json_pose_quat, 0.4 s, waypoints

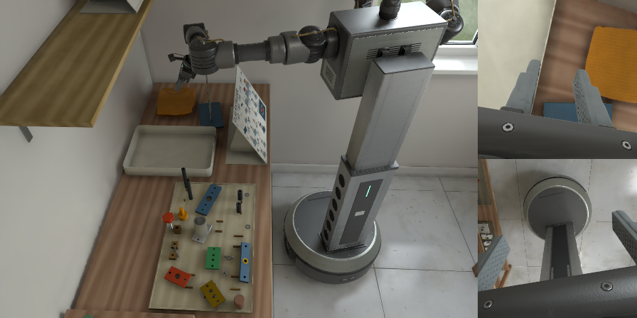R 377 -86 1187, 0 0 -100, 0 -100 0, 110. L 353 750 1083, 12 50 -86, 97 -23 0, 36. Base. Camera -1050 735 2063, 67 -12 -73, -20 -98 -2
{"right": {"position": [0.377, -0.086, 1.187], "rotation": [0.000, 1.000, 0.000, 0.000], "gripper": 0.110}, "left": {"position": [0.353, 0.750, 1.083], "rotation": [0.164, -0.755, -0.600, -0.207], "gripper": 0.036}, "base": [0.000, 0.000, 0.000]}

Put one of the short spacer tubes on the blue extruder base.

{"right": {"position": [0.377, -0.087, 1.187]}, "left": {"position": [0.217, 0.793, 1.052], "rotation": [0.190, -0.595, -0.767, -0.146]}}
